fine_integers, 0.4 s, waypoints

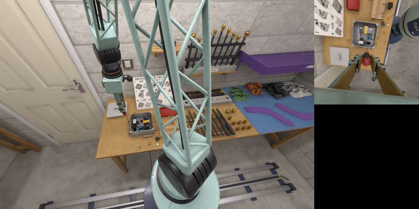R 502 -80 1120, 4 2 -100, -73 68 -1, 30. Base. Head -51 47. Camera 31 149 1652, 43 -53 -73, -77 -63 0
50231,-8042,112026,-12361,28435,70,3050,0,0,0,-8828,8201

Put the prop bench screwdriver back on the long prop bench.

50178,-4816,112609,-18769,24689,270,31,12,14,1,-8828,8201
